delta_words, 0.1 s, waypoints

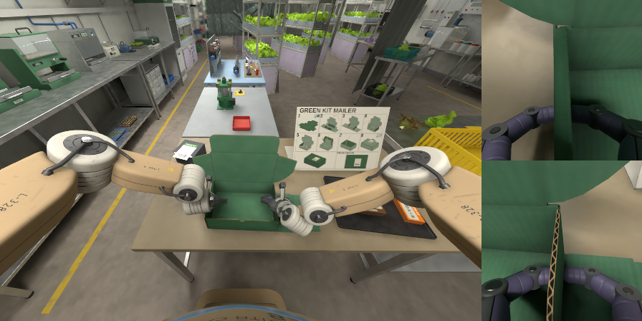R 134 588 383, -10 66 75, 99 9 5, 0, tips 0 -7 129, 0 8 130. L -115 585 365, 1 84 54, 100 1 -3, 5, tips 0 13 129, 0 -8 131. Base. Head 0 44. Camera 595, 0 70 72, 100 0 0

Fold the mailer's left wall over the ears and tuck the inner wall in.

R left 2 down 6 near 1 tipaway 1t500510493i500482488 L down 5 away 2 tipaway 2 ccw 1 tipleft 1 close 5t500499500i500505498 B501500500 E499500
